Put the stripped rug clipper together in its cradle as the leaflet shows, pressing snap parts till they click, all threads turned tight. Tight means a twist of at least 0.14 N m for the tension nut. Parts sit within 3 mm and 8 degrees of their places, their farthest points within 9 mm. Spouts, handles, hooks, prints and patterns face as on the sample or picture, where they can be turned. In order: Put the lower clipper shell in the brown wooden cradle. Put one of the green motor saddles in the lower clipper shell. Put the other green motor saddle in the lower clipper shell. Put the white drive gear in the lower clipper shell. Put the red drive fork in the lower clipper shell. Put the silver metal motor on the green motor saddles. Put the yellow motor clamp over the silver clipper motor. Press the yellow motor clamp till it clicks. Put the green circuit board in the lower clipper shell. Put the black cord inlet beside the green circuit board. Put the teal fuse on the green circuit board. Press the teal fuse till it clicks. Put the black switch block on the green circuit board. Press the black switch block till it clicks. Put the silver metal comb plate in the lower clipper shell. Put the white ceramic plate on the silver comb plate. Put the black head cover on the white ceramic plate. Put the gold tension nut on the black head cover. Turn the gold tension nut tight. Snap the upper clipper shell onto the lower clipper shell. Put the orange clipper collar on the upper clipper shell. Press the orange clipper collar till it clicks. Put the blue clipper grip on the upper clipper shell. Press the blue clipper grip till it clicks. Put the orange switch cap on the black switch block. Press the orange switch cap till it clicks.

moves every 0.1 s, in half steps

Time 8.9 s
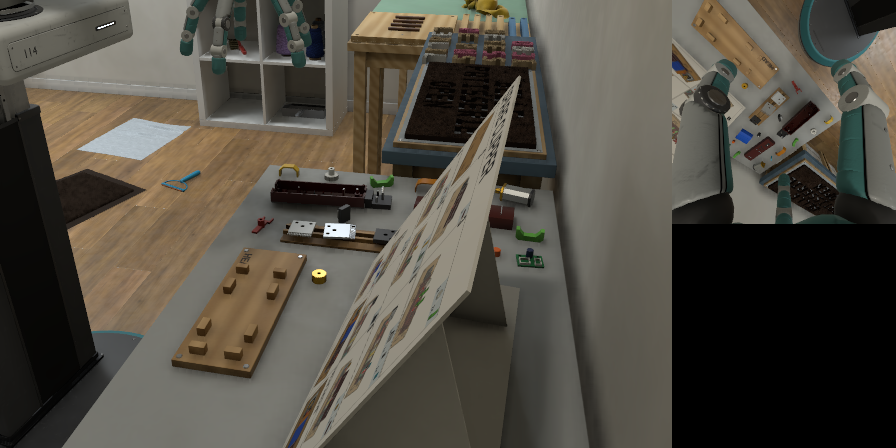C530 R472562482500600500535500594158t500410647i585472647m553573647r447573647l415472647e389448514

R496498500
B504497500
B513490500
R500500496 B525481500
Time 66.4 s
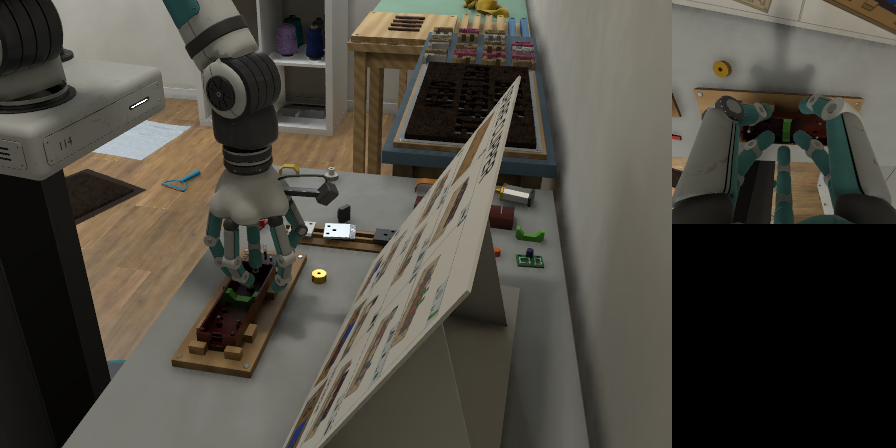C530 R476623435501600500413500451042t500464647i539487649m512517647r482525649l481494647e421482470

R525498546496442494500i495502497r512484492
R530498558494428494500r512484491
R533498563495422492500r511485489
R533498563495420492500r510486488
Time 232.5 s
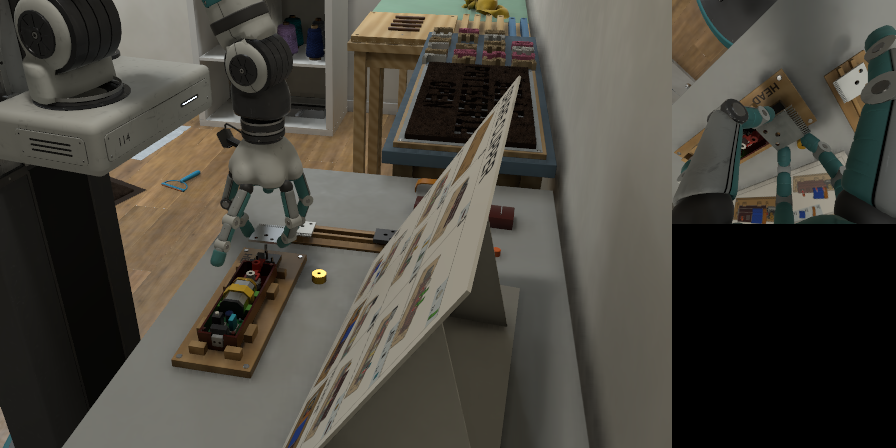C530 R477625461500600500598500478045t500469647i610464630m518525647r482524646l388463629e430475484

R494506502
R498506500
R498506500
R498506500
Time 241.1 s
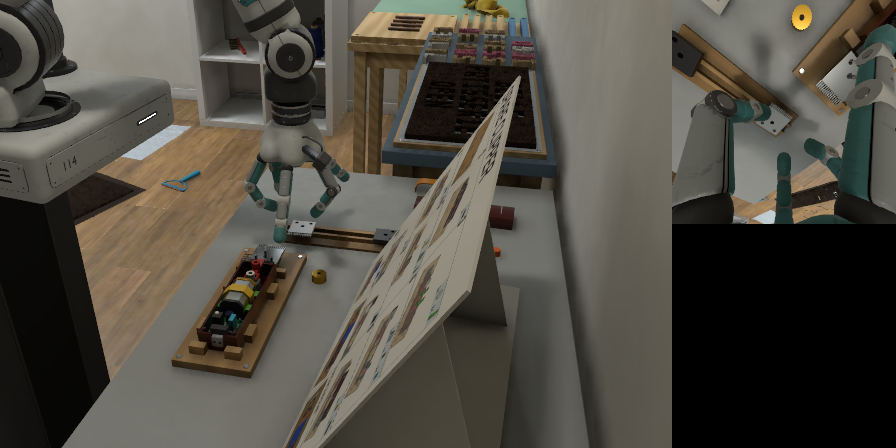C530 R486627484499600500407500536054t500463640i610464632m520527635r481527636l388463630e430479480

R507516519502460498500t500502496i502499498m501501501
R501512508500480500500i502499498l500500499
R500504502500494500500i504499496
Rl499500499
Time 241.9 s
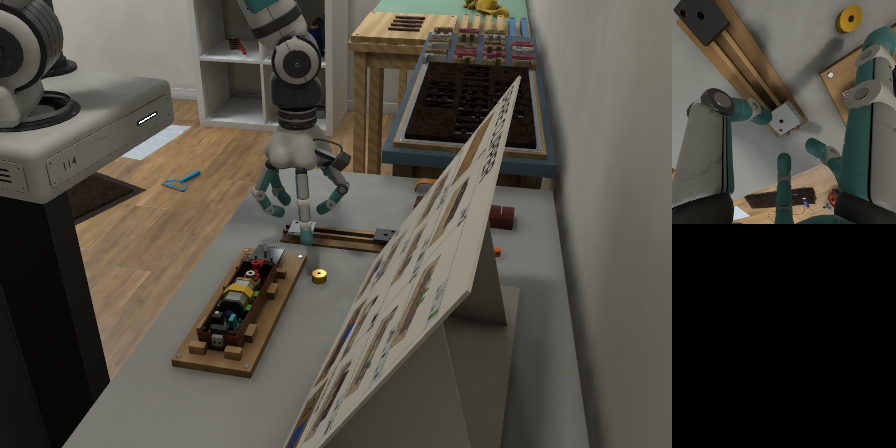C530 R487631487500600500402500518054t500465636i610464631m521528636r480528636l390464632e435481481

R498542498
R498534498l497499497
R498518500
R496506500
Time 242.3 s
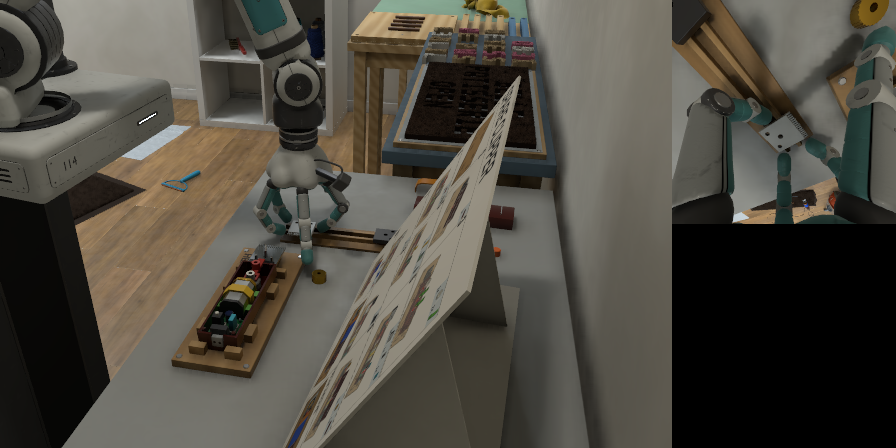C530 R487638487499600500402499518054t500465636i610464631m521528636r480528636l389464631e441485482

Rr499500500
hold
Rt500501499i502499498m500500499r500500499l499499499
Rt500505496m497497496r502497497
Rm495494496r503496497
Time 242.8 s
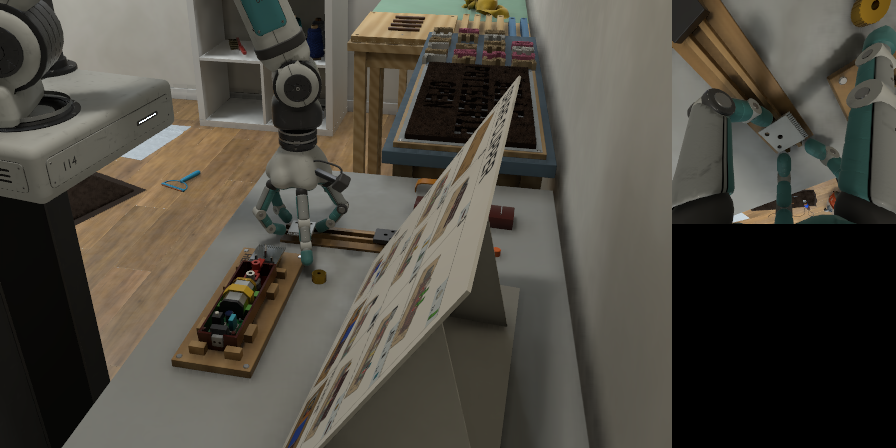C530 R487639487500600500402500518049t500468634i611464631m519527634r481526634l388463630e441485482

Rm497496498l499500499
Rm498497499r502497499
Rt500501500m498496500r503496500
Rt500502500m498497500
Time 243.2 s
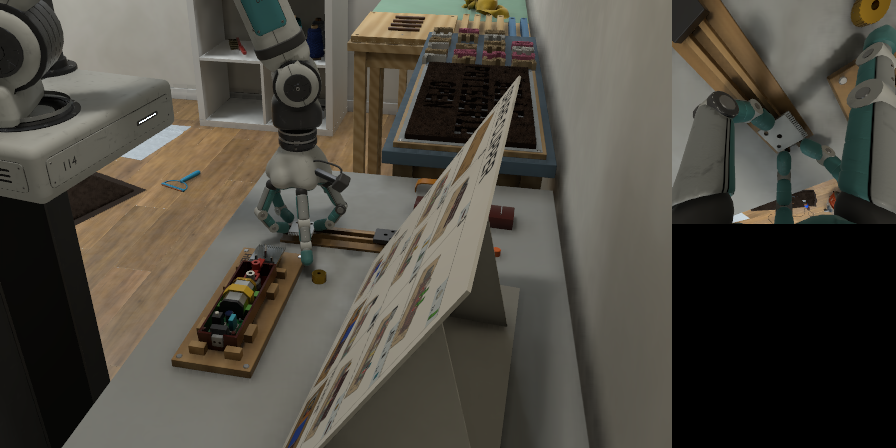C530 R487639487500600500402500518040t500470632i611464631m516522633r484522633l389464631e441485482

Rt500502500
Rt500499500r500499499
Rt500501499i499500500m499497498r501498498l500501500
Ri496501503r501497498l504501503
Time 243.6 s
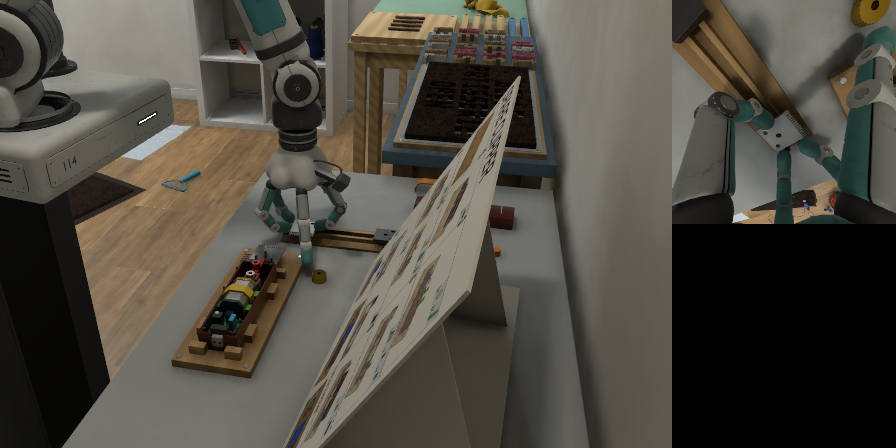C530 R487639487500600500402500518039t500469633i609464633m515521633r485521632l390465632e441485482

Rt500503498i495502504m498497498l505502504
Ri496501503m499498499l504501503
Ri499501501l502500501
hold
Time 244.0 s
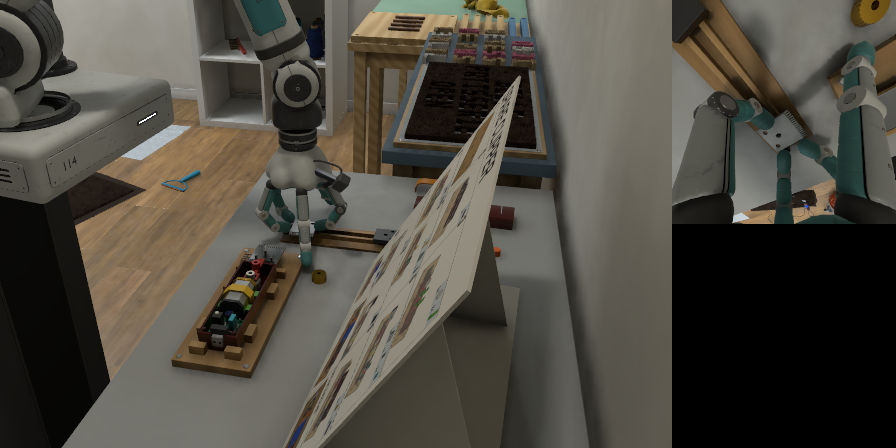C530 R487639487500600500402500518039t500469633i601467639m515521632r485521632l400467640e441485482

R498488498i501500499l499500499
R498476498
R498472500
R498476500
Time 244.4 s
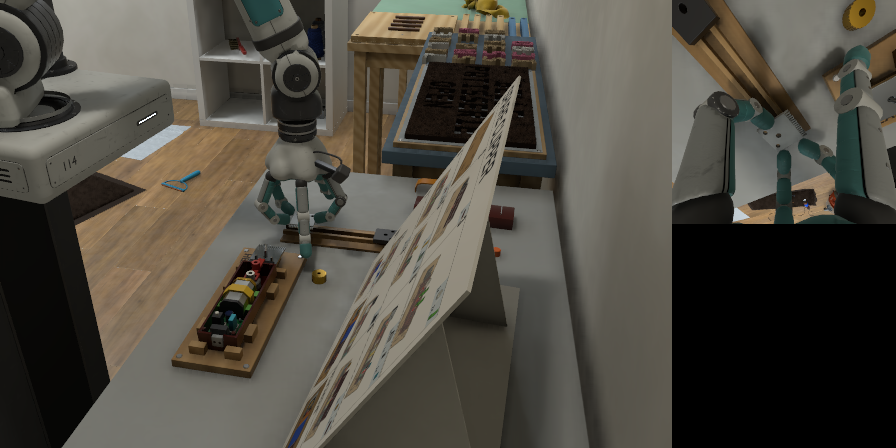C530 R487634487500600500402500518039t500469633i598468641m515521632r485521632l403469642e438483481

R498484500
hold
hold
hold
R498486498500514500500
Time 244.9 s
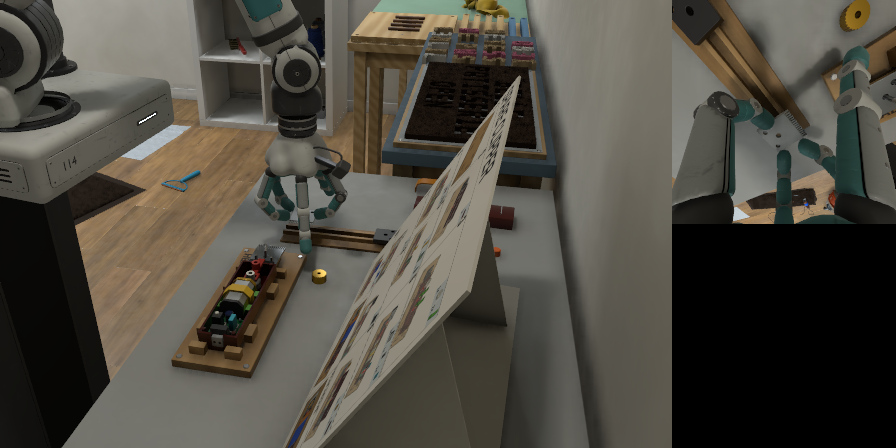C530 R487633487500600500402500518039t500469633i598469642m515521632r485521632l403469642e436482481

R500474498500532500500t500504497m501497499
R500472500500550500500
R500478500500564498500
R500482500500570500500
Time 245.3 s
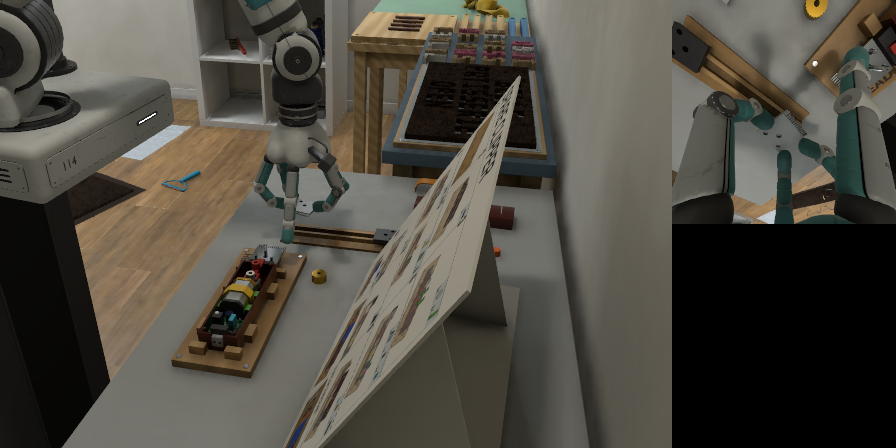C530 R487628487500600500414500551039t500469632i598469642m515521632r485521632l403469642e432480481

R500486498500570500500
R500494498500570500500
R498502500500570500500t500503498r499497499
R500508500500570500500
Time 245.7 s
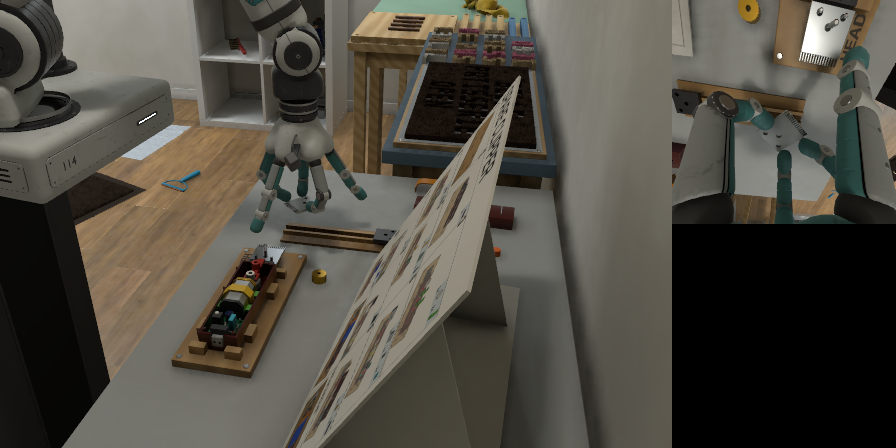C530 R488627487500600500451500587039t500469632i598469642m515521632r485521632l403469642e432480481

R500514500500572500500
R500522498500572500500
R500526498500568500500
R500524500500556500500
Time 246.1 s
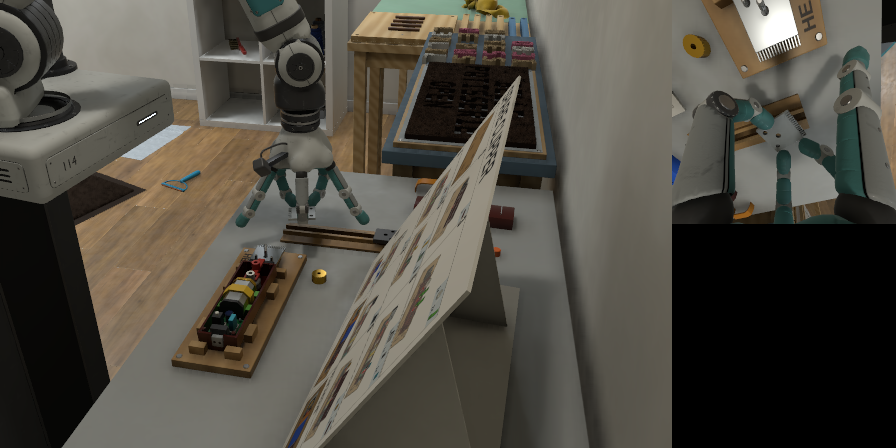C530 R488632487500600500502500600039t500469632i598469642m515521632r485521632l403469642e436482481

R498520500500542498500
R498510500500524498500
hold
hold
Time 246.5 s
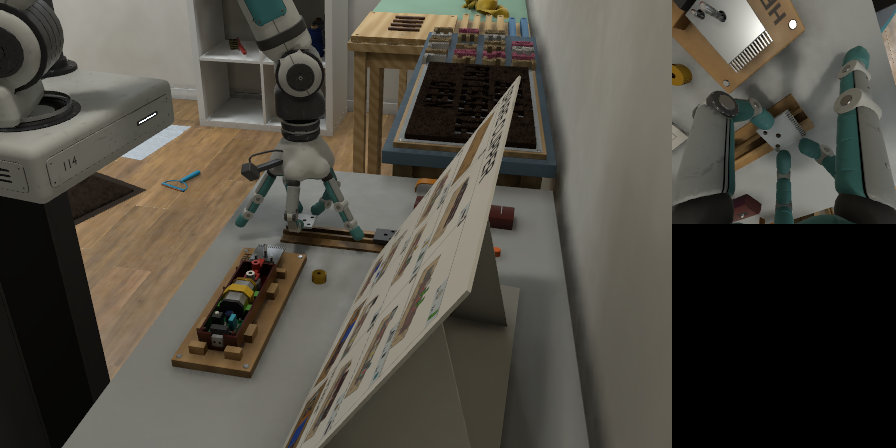C530 R488635487500600500522500598039t500469632i598469642m515521632r485521632l403469642e438483481

R498506500
R498514502500500500500
R498516502
R498512502
